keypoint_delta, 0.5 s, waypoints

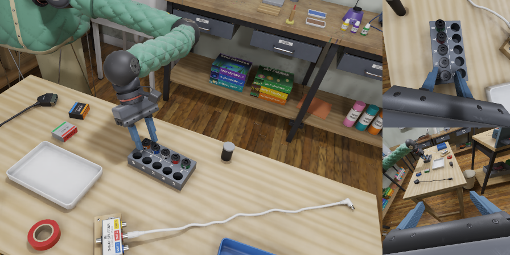R -906 417 604, 83 47 -29, -35 5 -93, 110. L -65 582 540, 32 88 -33, -72 0 -70, 40. Camera 634, 7 69 72, 99 -10 0

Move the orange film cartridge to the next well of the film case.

R500500500499500501499500501 L478402536
